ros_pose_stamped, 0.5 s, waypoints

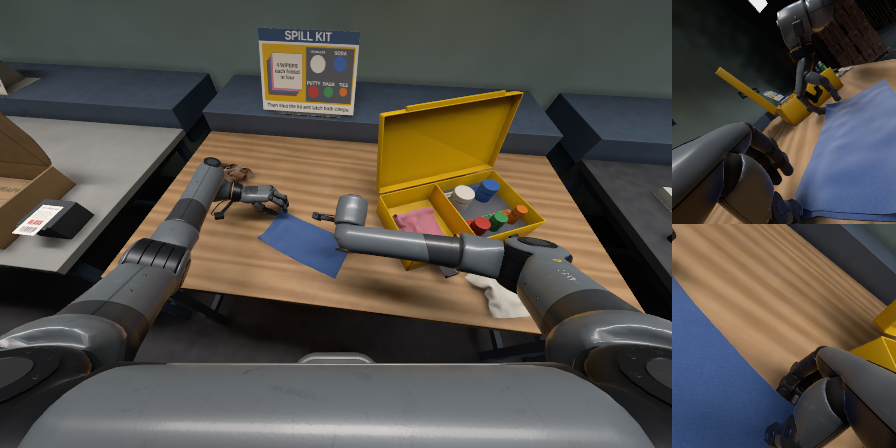R 501 -34 25, -27 7 -96, 92 -26 -28, 28, tips 17 25 124, 26 69 125, 6 69 125, -13 40 66. L 618 203 35, 6 -47 -88, -11 87 -47, 28, tips 17 -25 123, 26 -69 125, 6 -69 125, -13 -40 66. Base. Head 0 55. Camera 122 0 660, 57 0 -82, 0 -100 0
right_pose: {position: {x: 0.5012, y: -0.0345, z: 0.0245}, orientation: {x: -0.790, y: -0.597, z: 0.087, w: 0.109}}
right_gripper: {position: 0.0278}
right_thumb: {thumb_x: 0.0171, thumb_y: 0.0247, thumb_z: 0.1239}
right_index: {index_x: 0.0255, index_y: 0.0692, index_z: 0.1249}
right_middle: {middle_x: 0.0056, middle_y: 0.0688, middle_z: 0.1249}
right_ring: {ring_x: -0.0131, ring_y: 0.0401, ring_z: 0.0663}
left_pose: {position: {x: 0.6178, y: 0.2028, z: 0.0346}, orientation: {x: -0.063, y: 0.968, z: -0.244, w: 0.016}}
left_gripper: {position: 0.0277}
left_thumb: {thumb_x: 0.0169, thumb_y: -0.0247, thumb_z: 0.1235}
left_index: {index_x: 0.0255, index_y: -0.0690, index_z: 0.1248}
left_middle: {middle_x: 0.0056, middle_y: -0.0688, middle_z: 0.1248}
left_ring: {ring_x: -0.0131, ring_y: -0.0404, ring_z: 0.0663}
base: {forward: 0.0000, left: 0.0000, turn_left: 0.000}
head: {pan: 0.001, tilt: 0.961}

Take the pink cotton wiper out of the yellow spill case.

right_pose: {position: {x: 0.5105, y: -0.0401, z: 0.0320}, orientation: {x: -0.790, y: -0.597, z: 0.087, w: 0.107}}
right_gripper: {position: 0.0277}
right_thumb: {thumb_x: 0.0170, thumb_y: 0.0248, thumb_z: 0.1240}
right_index: {index_x: 0.0255, index_y: 0.0682, index_z: 0.1249}
right_middle: {middle_x: 0.0056, middle_y: 0.0687, middle_z: 0.1250}
right_ring: {ring_x: -0.0133, ring_y: 0.0401, ring_z: 0.0659}
left_pose: {position: {x: 0.6264, y: 0.2230, z: 0.0482}, orientation: {x: -0.060, y: 0.967, z: -0.247, w: 0.015}}
left_gripper: {position: 0.0276}
left_thumb: {thumb_x: 0.0170, thumb_y: -0.0246, thumb_z: 0.1235}
left_index: {index_x: 0.0259, index_y: -0.0687, index_z: 0.1249}
left_middle: {middle_x: 0.0056, middle_y: -0.0686, middle_z: 0.1248}
left_ring: {ring_x: -0.0133, ring_y: -0.0409, ring_z: 0.0668}
base: {forward: 0.0000, left: 0.0000, turn_left: 0.001}
